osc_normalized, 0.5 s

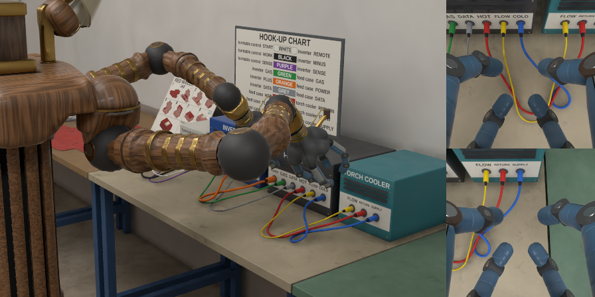R 676 -420 247, 67 0 -74, -52 -71 -48, 50, tips 0 -42 178, 42 0 179, 0 28 179, -27 0 178. L 676 -190 247, 67 1 -74, 53 -71 47, 50, tips 0 42 179, 42 0 179, 0 -28 179, -28 0 179. Base. Camera -654 -1709 821, 58 77 -26, 80 -60 1

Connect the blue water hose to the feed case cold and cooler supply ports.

[-0.003, 0.000, 0.132, 0.000, 0.000, 0.000, 0.49, 0.000, 0.000, 0.000, 0.000, 0.000, 0.000, 0.000, 0.000, 0.000, 0.000, 0.000, 0.000, -0.003, -0.001, 0.130, 0.000, 0.000, 0.000, 0.49, 0.000, 0.000, 0.000, 0.000, 0.000, 0.000, 0.000, 0.000, 0.000, 0.000, 0.000, 0.000, 0.000, 0.000, 0.000]
